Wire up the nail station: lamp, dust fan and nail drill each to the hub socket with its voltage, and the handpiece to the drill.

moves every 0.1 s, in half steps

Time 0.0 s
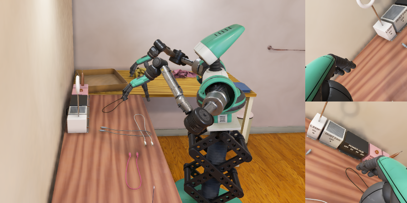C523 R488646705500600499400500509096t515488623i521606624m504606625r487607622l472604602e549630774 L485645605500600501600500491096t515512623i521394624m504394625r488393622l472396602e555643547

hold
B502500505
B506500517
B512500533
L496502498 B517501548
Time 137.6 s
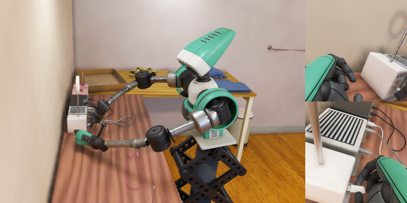C523 R415716657460591491491506599000t511537605i518557607m507545563r490543556l478542551e492650696 L415712625487544589596527501012t517472607i518434608m506457574r490459566l478461559e514668547

R504500499497502500500
R504500499489508499500
R504500502479516496500t504515490i503486492
R502500503475520497500t503511493i502490495m500500499r500501499l500501499
R502500503476520496500t504508495i502492497r500500499
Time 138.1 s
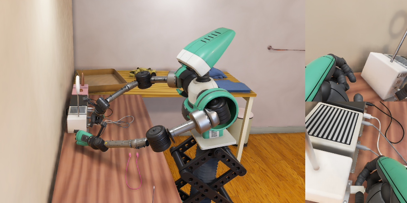C523 R415716657461590483501518598000t510537604i519557607m507545563r490543556l478542550e493650698 L415712625487544589596527501012t517472607i518434608m506457574r490459566l478461559e514668547

R500500500485512497500
Rl500500501
R497500500
hold
hold
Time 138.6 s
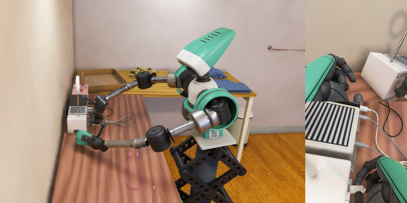C523 R415716657461590480507525597000t512537604i520558608m507545562r490543555l477543551e493651698 L415712625487544589596527501012t517472607i518434608m506457574r490459566l478461559e514668547

hold
R503498500t504507497i500493496m500500501r500500501l501499500
R506498501t504506498i500494497
R504498502511502501500t504505498
R502498503523502500500i500494497
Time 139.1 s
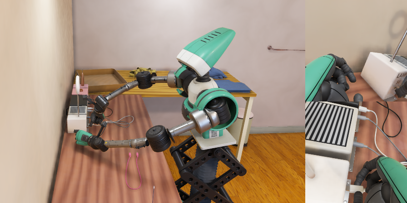C523 R416716657461590480507524597000t513536604i519558609m507545563r490543556l478542551e493651698 L415712625487544589596527501012t517472607i518434608m506457574r490459566l478461559e514668547

R500498500530502499500t503505498i500495497
R500498500528504501500
R500500500518502501500e489496473
Rt502505499
hold
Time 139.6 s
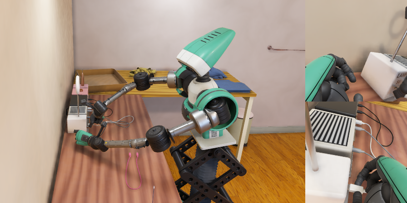C523 R415716658461592500508504600001t514536605i519558609m507545563r490543556l478542551e490650690 L415712625487544589596527501012t517472607i518434608m506457574r490459566l478461559e514668547

hold
R503500500500496497500t502505498
R503500498501492494500
R503498498502490493500
R503498498502492496500
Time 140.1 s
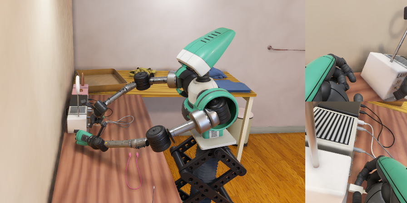C523 R416716658463593499505503600001t515536605i519558609m507545563r490543556l478542551e490650691 L415712625487544589596527501012t517472607i518434608m506457574r490459566l478461559e514668547

R499500498500494497500
hold
R497498500
R497498500
R496498498
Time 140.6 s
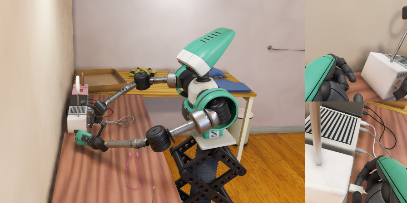C523 R416716658465594498501503600001t515536605i519558609m507545563r490543556l478542551e490650691 L415712625487544589596527501012t517472607i518434608m506457574r490459566l478461559e514668547

hold
hold
hold
R496500498503500500500t501508496i501492495
R493500498t501511494i502489493
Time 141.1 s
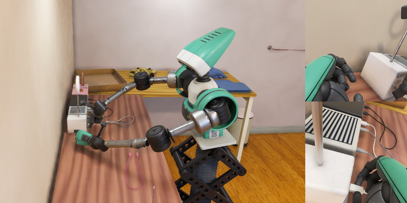C523 R415716658465594498502502600001t514536605i518558608m507545563r490543556l478542551e490650690 L415712625487544589596527501012t517472607i518434608m506457574r490459566l478461559e514668547

R493500498t502513493i503487492
Rt503514492i503485491
R495498497t504516492i504483490
R495498497t504517490i504482488
Rt505518489i504480487
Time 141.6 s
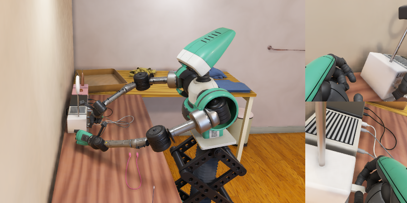C523 R415716658465594499502502600000t512538604i518558608m507545563r490543556l478542551e490650689 L415712625487544589596527501012t517472607i518434608m506457574r490459566l478461559e514668547

R495500497
Rt506517491
hold
hold
R497498492500498500500
